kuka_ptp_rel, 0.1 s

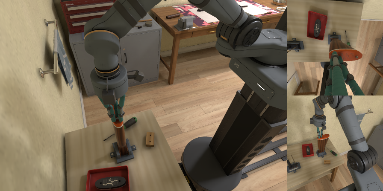R joints 10 -18 46 82 -17 62 -57, 646 27 286, -1 0 -100, 74 -67 0, 14. Torso joints 924. Base. Camera 656 417 777, -19 -68 -71, -96 27 0

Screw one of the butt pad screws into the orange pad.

PTP_REL {A1 1.09, A2 -1.39, A3 0.10, A4 -0.21, A5 0.15, A6 0.03, A7 -12.29}
